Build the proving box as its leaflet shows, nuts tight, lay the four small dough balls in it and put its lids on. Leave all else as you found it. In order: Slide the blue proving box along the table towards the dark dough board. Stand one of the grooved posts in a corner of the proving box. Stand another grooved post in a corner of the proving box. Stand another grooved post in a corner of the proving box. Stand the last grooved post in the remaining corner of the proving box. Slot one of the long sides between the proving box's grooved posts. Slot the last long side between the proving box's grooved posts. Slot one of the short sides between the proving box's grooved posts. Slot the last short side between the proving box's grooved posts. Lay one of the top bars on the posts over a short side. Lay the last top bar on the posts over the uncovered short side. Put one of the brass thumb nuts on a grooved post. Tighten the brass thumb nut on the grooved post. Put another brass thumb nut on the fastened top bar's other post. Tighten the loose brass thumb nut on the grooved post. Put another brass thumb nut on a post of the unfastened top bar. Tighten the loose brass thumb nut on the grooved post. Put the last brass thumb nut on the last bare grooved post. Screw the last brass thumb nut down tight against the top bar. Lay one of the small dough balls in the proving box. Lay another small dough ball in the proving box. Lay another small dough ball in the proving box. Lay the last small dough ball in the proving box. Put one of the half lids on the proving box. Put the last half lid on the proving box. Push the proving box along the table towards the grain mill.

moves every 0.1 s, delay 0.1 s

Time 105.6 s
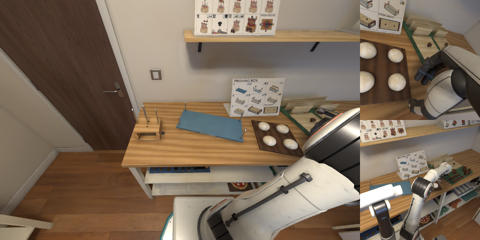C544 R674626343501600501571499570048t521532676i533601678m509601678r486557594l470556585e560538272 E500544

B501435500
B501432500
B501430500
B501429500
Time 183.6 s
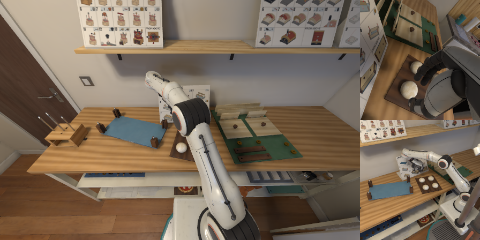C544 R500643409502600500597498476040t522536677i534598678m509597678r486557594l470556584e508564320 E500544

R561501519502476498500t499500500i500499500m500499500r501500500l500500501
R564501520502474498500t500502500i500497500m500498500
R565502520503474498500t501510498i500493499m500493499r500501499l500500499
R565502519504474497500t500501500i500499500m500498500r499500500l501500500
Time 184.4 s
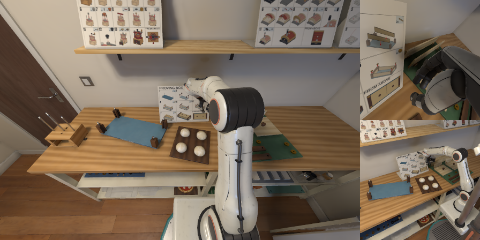C544 R553646427505600506587493549015t522551674i533587677m509586676r486557592l470556583e531547306 E500544

R566501519504475498500t499492502
R564501519504476498500
R553501515504480498500
R540500511504484498500
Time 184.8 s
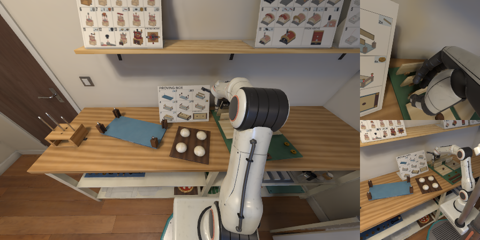C544 R580648435504599510563490577026t521543676i534590678m509590678r486557594l469556585e543546305 E500544

R533498510503487498500
R532500509503489499500
R529500509503490499500
R525500507502491499500
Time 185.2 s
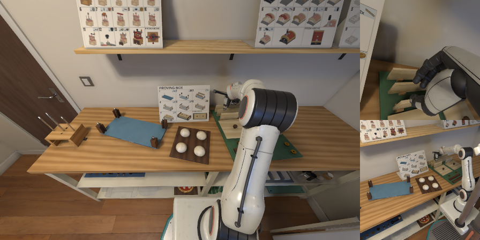C544 R594648439503599514547487587026t521543676i534590678m509590678r486557594l469556585e551549307 E500544

R522499506502491499500
R523500506502492499500
R523499506502492499500
R522500507501491500500
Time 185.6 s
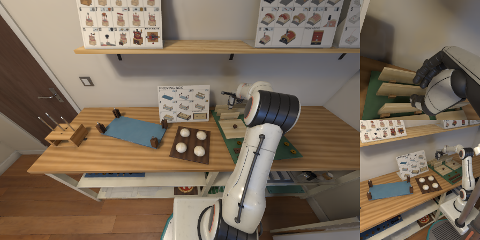C544 R604648443503599515535485592026t521543676i534590678m509590678r486557594l469556585e557552310 E500544

R525500508501490500500
R530501509502488499500
R532500509502487499500
R532500510502487500500
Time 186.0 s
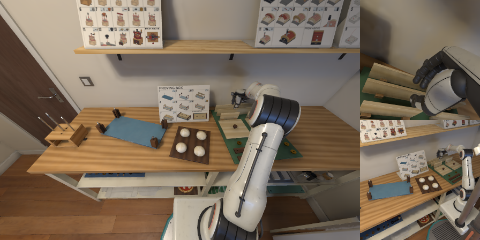C544 R616649446502599516519484597026t521543676i534590678m509590678r486557594l469556585e565559315 E500544

R532503510502488500500
R533506510502488499500
R533508510502487499500
R523513507502491500500
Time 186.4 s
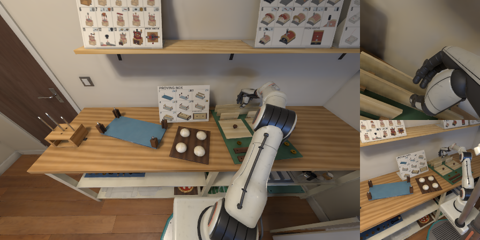C544 R629651451500598518500482598026t521543676i534590678m509590678r486557594l469556585e576572321 E500544

R512519503502496500500
R502514500501499500500
R500505499
hold
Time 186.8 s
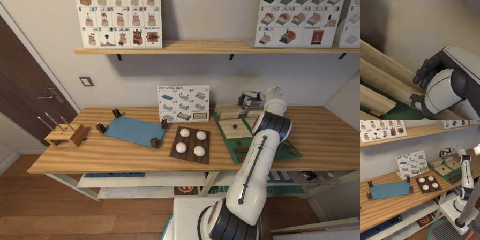C544 R634657452498598518493482598026t521543676i534590678m509590678r486557594l469556585e583584325 E500544

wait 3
R498499499
R497498499
R497498499
hold
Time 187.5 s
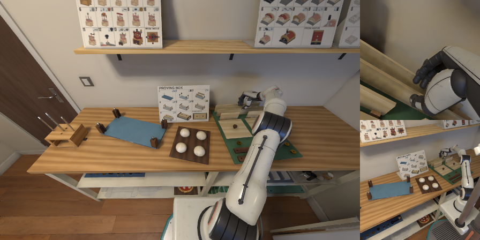C544 R634657452499598519494481598026t521543676i534590678m509590678r486557594l469556585e583583325 E500544

hold
R499501499
R496511500501499500500
R494522501501498500500
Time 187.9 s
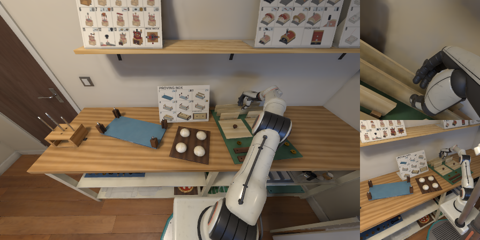C544 R634658452499598519494481598026t521543676i534590678m509590678r486557594l469556585e583583325 E500544

R495525502501498500500
R498520502
R499511501
hold
